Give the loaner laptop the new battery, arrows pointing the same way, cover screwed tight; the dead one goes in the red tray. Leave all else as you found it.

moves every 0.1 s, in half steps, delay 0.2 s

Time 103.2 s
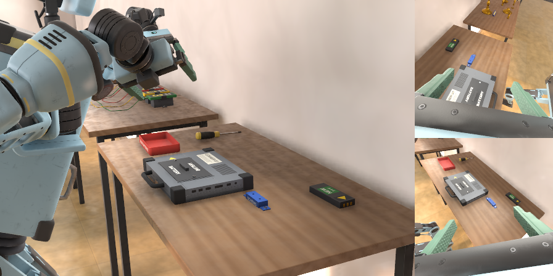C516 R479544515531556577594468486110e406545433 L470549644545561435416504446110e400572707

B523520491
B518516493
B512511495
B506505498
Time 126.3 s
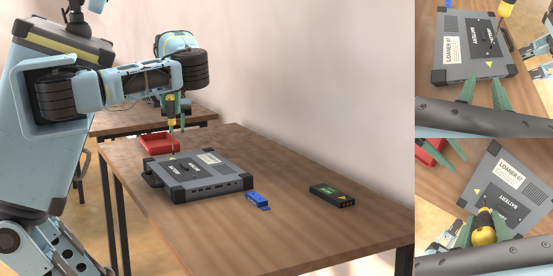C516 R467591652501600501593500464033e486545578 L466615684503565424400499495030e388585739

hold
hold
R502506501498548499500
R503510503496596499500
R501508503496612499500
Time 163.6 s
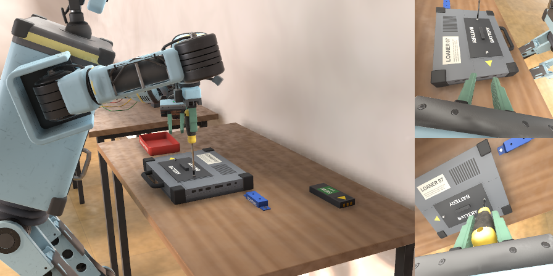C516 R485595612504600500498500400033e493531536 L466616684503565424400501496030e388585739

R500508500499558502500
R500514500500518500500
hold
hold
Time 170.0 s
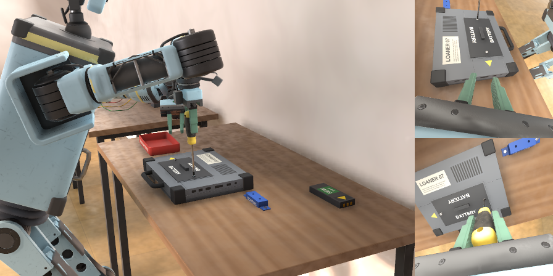C516 R485596612504600501538500407033e493532536 L466615684503565424400501496030e388585739

R500504500501386498500
R500504500501386498500
R500504500501386498500
R501504498503384499500
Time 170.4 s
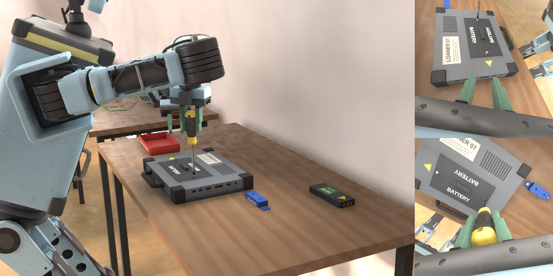C516 R484596612501600503598500478033e494536535 L466615684503565424400501496030e388585739

R501504498503384499500e502514501
R501504498503382499500
R500504500501380498500
R501504498501380498500
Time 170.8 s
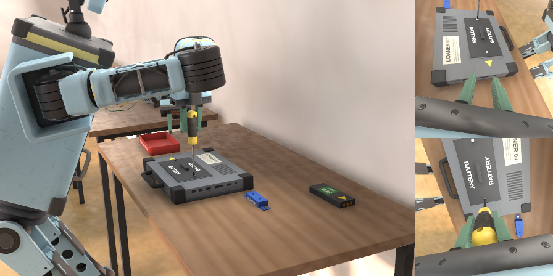C516 R484596612498600502581501559033e494540535 L466615684503565424400501496030e388585739

R503504499503380499500e502512507
R503504499503380499500
R503504499503380499500
R503504499503380499500e500508504
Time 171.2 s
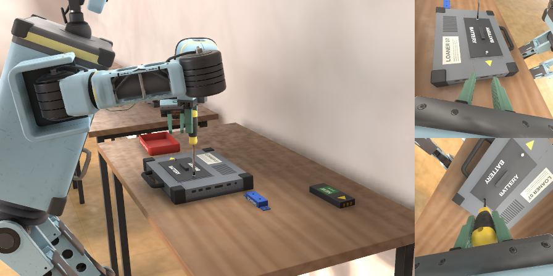C516 R484596612497600499506501600033e495542536 L466616684503565424400501496030e388585739

R503504499503380499500
R503504499503382499500
R503498499501414498500
R502492501
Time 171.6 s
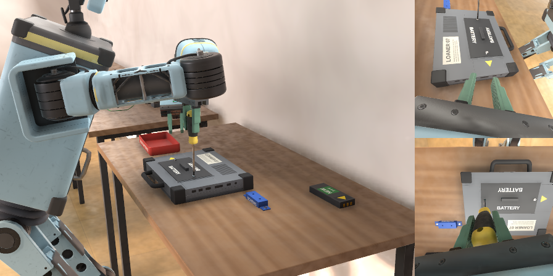C516 R484596611498600496427501568033e495544537 L466615684503565424400501496030e388585739

R500490500501526498500
R497492501500580500500e499486497
R497498501499608502500e498482493
R499500502499616502500
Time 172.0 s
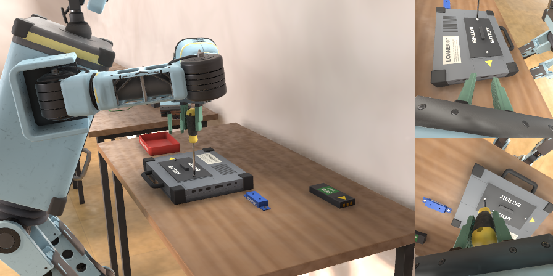C516 R484594611499600497421502561033e495543537 L466615684503565424400501496030e388585739

R499498502500618500500
R499500502498618499500
R502500501497618501500
R502500501499618502500e498486495
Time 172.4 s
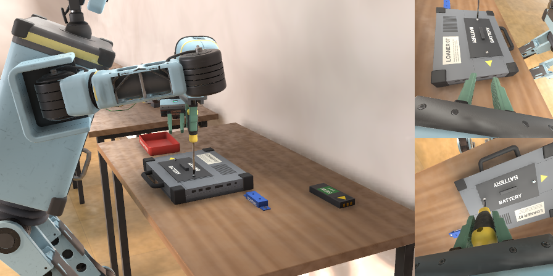C516 R484594612497600499485501599033e495541536 L466615684503565424400501496030e388585739

R501500503500618500500
R499498502500618500500
R500498500500616500500
R502500501497614501500e496480499
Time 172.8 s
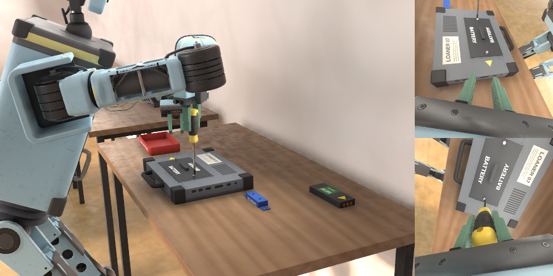C516 R484594612498600502575500567033e494538535 L466615684503565424400501496030e388585739

R502500501497614501500
R502500501498616499500
R500502500500618500500
R501500498500618500500e495478502
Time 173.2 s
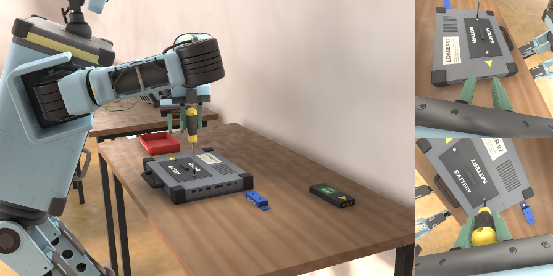C516 R485594612500600503599500486033e493534535 L466615684503565424400501496030e388585739

R501498498497618501500
R500498500497618501500
R503500499498618499500e495476509
R501500498500616500500
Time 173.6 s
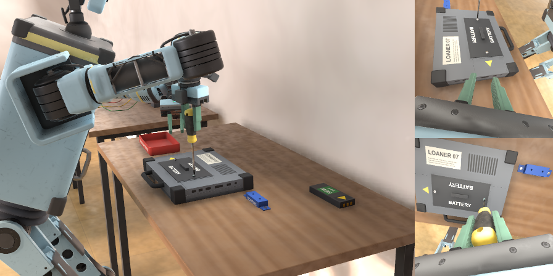C516 R485594612503600502561500421033e493531535 L466615684503565424400501496030e388585739

R501500498500618500500
R499502497497618501500e493476508
R500504500498588499500
R500510500500540500500
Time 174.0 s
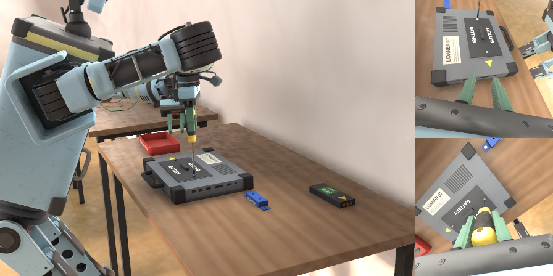C516 R485594612504600499467500406033e491525537 L466615684503565424400501496030e388585739

R500510500
hold
R500506500
hold
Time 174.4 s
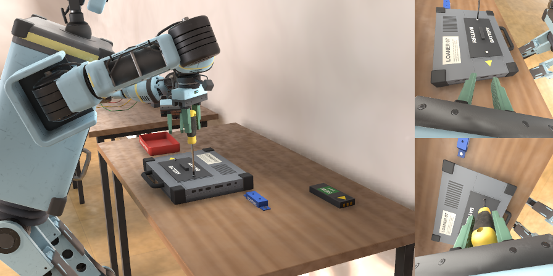C516 R485596612503600498442500419033e491524538 L466615684503565424400501496030e388585739

hold
R500506500500468500500
R500506500500420500500
R502506501502390501500
R502506501502382501500e506520489
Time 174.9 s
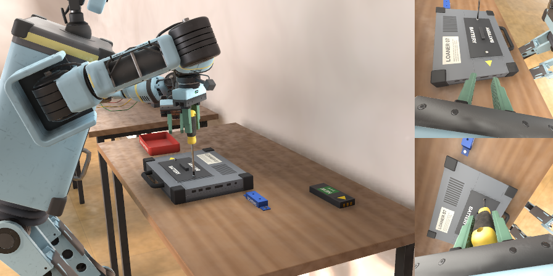C516 R485596612504600499465500406033e491526538 L466615684503565424400501496030e388585739

R500504500503380499500
R499504502501380498500
R499504502501382498500
R500504500501382498500
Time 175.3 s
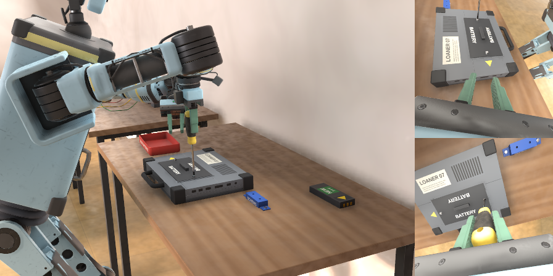C516 R485596612503600502550500413033e492530536 L466615684503565424400501496030e388585739

R500504500503384499500e504520495
R501504498502386501500
R500504500501386498500
R500504500501386498500e503514497
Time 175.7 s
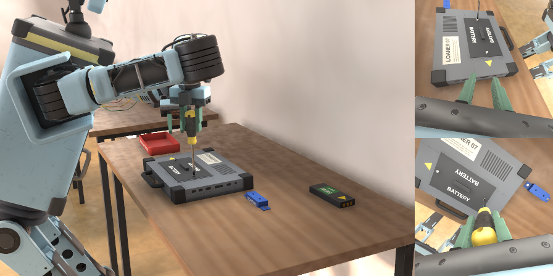C516 R484596612501600503595500470033e493534535 L466615684503565424400501496030e388585739

R501504498501384498500
R501504498503382499500
R501504498503380499500
R501504498503380499500e502512507
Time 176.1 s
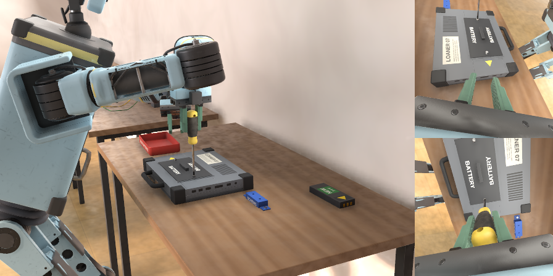C516 R484596612498600502585501552033e494537535 L466615684503565424400501496030e388585739

R501504498501380498500
R501504498501380498500
R503504499503380499500
R503504499503380499500e501508503
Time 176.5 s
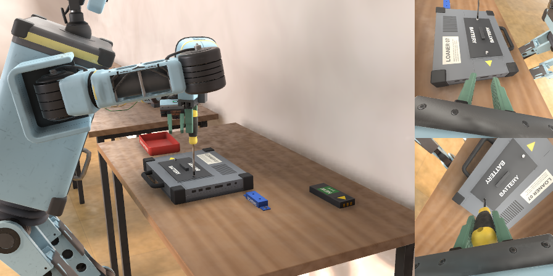C516 R484596612497600499514501599033e494540536 L466615684503565424400501496030e388585739

R503504499503380499500
R503504499503380499500
R502502501501400498500
R502494501501444498500
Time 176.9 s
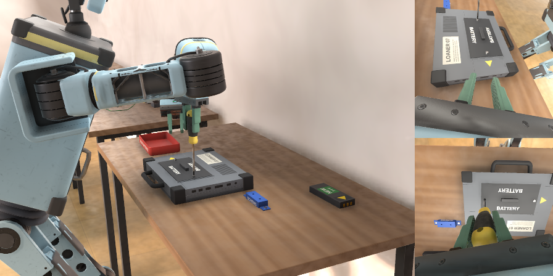C516 R484596611498600497432501574033e495542537 L466615684503565424400501496030e388585739

R502490501500500500500
R500490500500560500500e499488497
R497496501500600500500e498484493
R497500501500614500500
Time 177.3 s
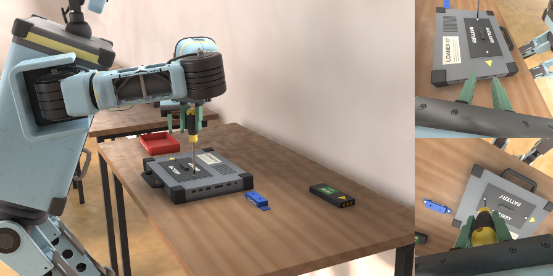C516 R484594611499600496417501556033e495543537 L466615684503565424400501496030e388585739

R499500502499618502500
R499500502499618502500
R500498500498618499500e497482497
R500500500498618499500
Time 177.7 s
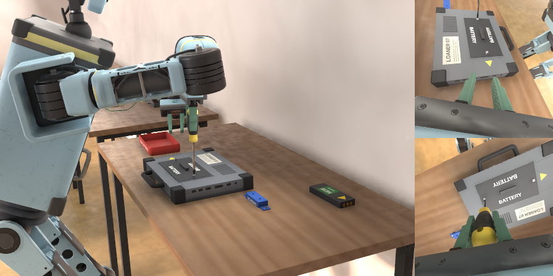C516 R484594612497600499487501599033e495541536 L466615684503565424400501496030e388585739

R499500502499618502500
R501500503499618502500e497484497
R502500501498618499500
R501500503498618499500
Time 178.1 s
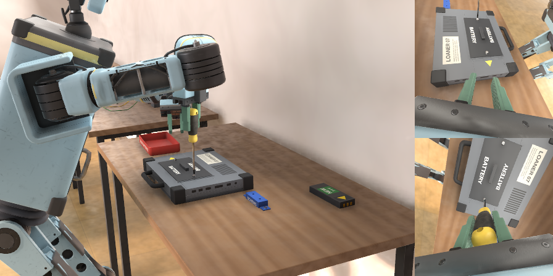C516 R484594612497600501569501573033e494538535 L466615684503565424400501496030e388585739

R502498501500618500500
R502498501500618500500e494474498
R503500499498618499500
R500500500497618501500
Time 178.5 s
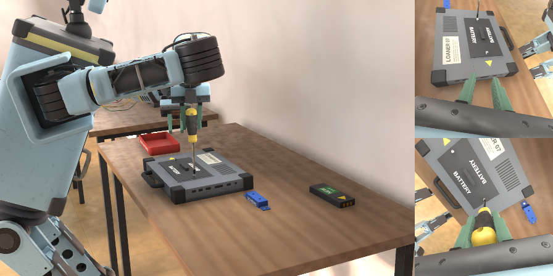C516 R485594612501600503598500482033e493533534 L466615684503565424400501496030e388585739

R500500500499616502500
R501500498500618500500
R501500498498618499500e493474508
R501500498497618501500
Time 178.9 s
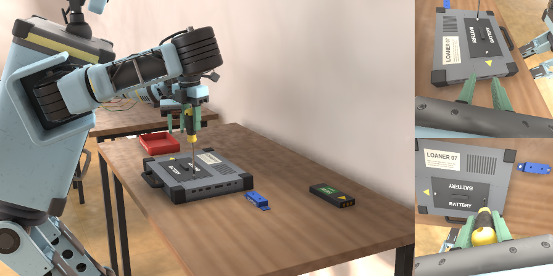C516 R485594612503600502558500419033e492530535 L466615684503565424400501496030e388585739

R501498498500618500500
R499502497500618500500e491474507
R499502497497598501500
R500508500497554501500
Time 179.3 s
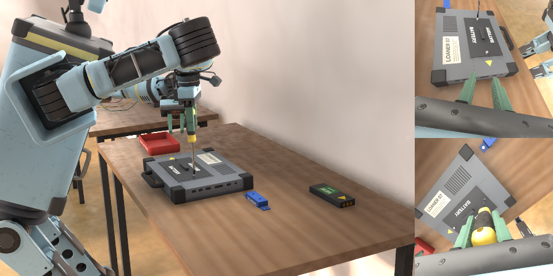C516 R485594612504600500473501404033e491525537 L466616684503565424400501496030e388585739

R500512500
R500510500500502500500
hold
hold
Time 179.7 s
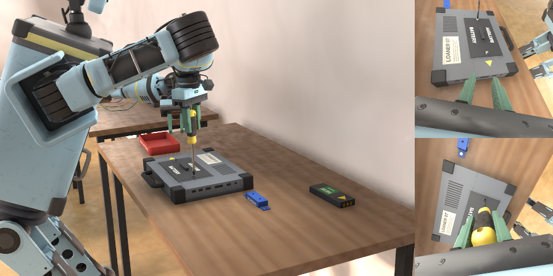C516 R485595612504600498442500419033e490522539 L466615684503565424400501496030e388585739

R500506500500450500500
R502506501500400500500
R502506501502382501500e508524490
R500504500502380501500
